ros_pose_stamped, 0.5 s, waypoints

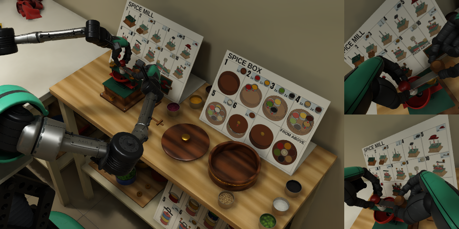R 591 -64 179, 0 88 -47, 100 -1 0, 10, tips 15 29 124, 16 64 124, 7 44 69, -10 40 61, -21 39 55. L 594 24 180, 1 1 -100, -100 0 -1, 17, tips 15 -30 124, 24 -63 125, 6 -63 125, -10 -43 56, -22 -42 51. Base. Camera -247 -970 1231, 52 45 -72, 66 -75 0
right_pose: {position: {x: 0.5912, y: -0.0643, z: 0.1787}, orientation: {x: -0.609, y: -0.604, z: -0.364, w: 0.364}}
right_gripper: {position: 0.0103}
right_thumb: {thumb_x: 0.0155, thumb_y: 0.0286, thumb_z: 0.1237}
right_index: {index_x: 0.0159, index_y: 0.0641, index_z: 0.1245}
right_middle: {middle_x: 0.0066, middle_y: 0.0436, middle_z: 0.0690}
right_ring: {ring_x: -0.0098, ring_y: 0.0400, ring_z: 0.0611}
right_little: {little_x: -0.0206, little_y: 0.0393, little_z: 0.0550}
left_pose: {position: {x: 0.5941, y: 0.0242, z: 0.1799}, orientation: {x: -0.705, y: 0.709, z: 0.001, w: 0.006}}
left_gripper: {position: 0.0174}
left_thumb: {thumb_x: 0.0152, thumb_y: -0.0304, thumb_z: 0.1240}
left_index: {index_x: 0.0237, index_y: -0.0625, index_z: 0.1250}
left_middle: {middle_x: 0.0057, middle_y: -0.0632, middle_z: 0.1248}
left_ring: {ring_x: -0.0104, ring_y: -0.0426, ring_z: 0.0559}
left_little: {little_x: -0.0221, little_y: -0.0418, little_z: 0.0507}
base: {forward: 0.0000, left: 0.0000, turn_left: 0.000}

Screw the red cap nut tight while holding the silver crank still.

right_pose: {position: {x: 0.5918, y: -0.0651, z: 0.1788}, orientation: {x: -0.608, y: -0.604, z: -0.364, w: 0.364}}
right_gripper: {position: 0.0000}
right_thumb: {thumb_x: 0.0166, thumb_y: 0.0393, thumb_z: 0.1208}
right_index: {index_x: 0.0171, index_y: 0.0545, index_z: 0.1217}
right_middle: {middle_x: 0.0066, middle_y: 0.0436, middle_z: 0.0642}
right_ring: {ring_x: -0.0098, ring_y: 0.0410, ring_z: 0.0581}
right_little: {little_x: -0.0210, little_y: 0.0403, little_z: 0.0518}
left_pose: {position: {x: 0.5950, y: 0.0246, z: 0.1786}, orientation: {x: -0.706, y: 0.708, z: 0.002, w: 0.006}}
left_gripper: {position: 0.0251}
left_thumb: {thumb_x: 0.0151, thumb_y: -0.0262, thumb_z: 0.1243}
left_index: {index_x: 0.0238, index_y: -0.0660, index_z: 0.1251}
left_middle: {middle_x: 0.0057, middle_y: -0.0680, middle_z: 0.1248}
left_ring: {ring_x: -0.0102, ring_y: -0.0424, ring_z: 0.0561}
left_little: {little_x: -0.0216, little_y: -0.0418, little_z: 0.0510}
base: {forward: 0.0000, left: -0.0001, turn_left: 0.000}
